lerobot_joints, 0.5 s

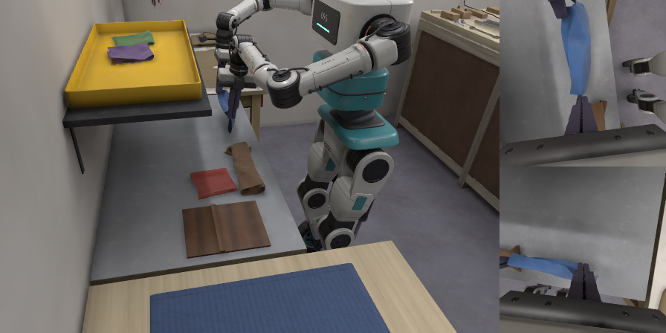R joints 79 65 -88 115 -102 76 -127, 440 -278 131, 14 6 -99, -2 -100 -7, 2. L joints 70 5 -81 91 63 -91 -8, 429 -73 121, 13 -10 -99, -99 2 -14, 2. Torso joints 403. Base. Camera 657 1172 756, -19 -80 -56, -97 22 1
{"right_j1.pos": 78.7, "right_j2.pos": 64.6, "right_j3.pos": -88.2, "right_j4.pos": 114.7, "right_j5.pos": -102.0, "right_j6.pos": 76.3, "right_j7.pos": -127.3, "right_grip.pos": 2, "left_j1.pos": 70.4, "left_j2.pos": 4.6, "left_j3.pos": -81.2, "left_j4.pos": 91.2, "left_j5.pos": 63.4, "left_j6.pos": -90.8, "left_j7.pos": -8.1, "left_grip.pos": 2, "t1.pos": 402.7, "forward.pos": 0.0, "left.pos": 0.0, "turn_left.pos": 0.0}

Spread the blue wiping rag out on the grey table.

{"right_j1.pos": 78.8, "right_j2.pos": 64.9, "right_j3.pos": -88.1, "right_j4.pos": 114.8, "right_j5.pos": -101.7, "right_j6.pos": 76.2, "right_j7.pos": -127.7, "right_grip.pos": 1, "left_j1.pos": 70.5, "left_j2.pos": 4.6, "left_j3.pos": -81.1, "left_j4.pos": 91.3, "left_j5.pos": 63.6, "left_j6.pos": -91.1, "left_j7.pos": -8.1, "left_grip.pos": 0, "t1.pos": 402.7, "forward.pos": 0.0, "left.pos": 0.0, "turn_left.pos": 0.0}
